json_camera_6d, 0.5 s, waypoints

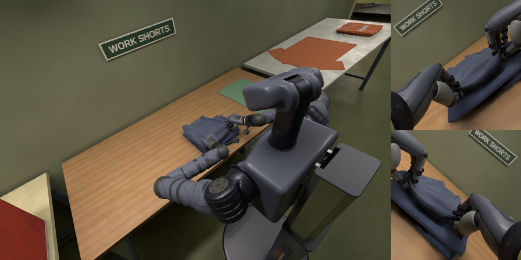R 207 -13 1150, -25 48 84, -79 -60 11, 2, tips 18 32 123, 22 49 125, 3 48 126, -13 47 121, -28 49 110. L 93 71 1091, 0 30 95, 47 84 -27, 1, tips 17 -29 123, 21 -45 124, 4 -45 124, -12 -47 122, -28 -83 110. Base. Camera 1013, -16 -71 -69
{"right": {"position": [0.207, -0.013, 1.150], "rotation": [-0.562, 0.636, -0.529, -0.790, -0.602, 0.114], "gripper": 0.002, "thumb": [0.018, 0.032, 0.123], "index": [0.022, 0.049, 0.125], "middle": [0.003, 0.048, 0.126], "ring": [-0.013, 0.047, 0.121], "little": [-0.028, 0.049, 0.110]}, "left": {"position": [0.093, 0.071, 1.091], "rotation": [0.885, -0.445, 0.140, 0.466, 0.843, -0.269], "gripper": 0.001, "thumb": [0.017, -0.029, 0.123], "index": [0.021, -0.045, 0.124], "middle": [0.004, -0.045, 0.124], "ring": [-0.012, -0.047, 0.122], "little": [-0.028, -0.083, 0.110]}, "base": [0.000, 0.000, 0.000]}

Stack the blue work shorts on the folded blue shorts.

{"right": {"position": [0.213, -0.006, 1.142], "rotation": [-0.581, 0.618, -0.530, -0.762, -0.641, 0.088], "gripper": 0.000, "thumb": [0.021, 0.072, 0.102], "index": [0.018, 0.024, 0.112], "middle": [0.006, 0.035, 0.118], "ring": [-0.012, 0.047, 0.121], "little": [-0.028, 0.049, 0.110]}, "left": {"position": [0.100, 0.080, 1.080], "rotation": [0.889, -0.434, 0.145, 0.457, 0.861, -0.225], "gripper": 0.000, "thumb": [0.021, -0.067, 0.105], "index": [0.018, -0.024, 0.112], "middle": [0.005, -0.036, 0.118], "ring": [-0.012, -0.047, 0.121], "little": [-0.028, -0.083, 0.110]}, "base": [0.000, 0.000, -0.001]}
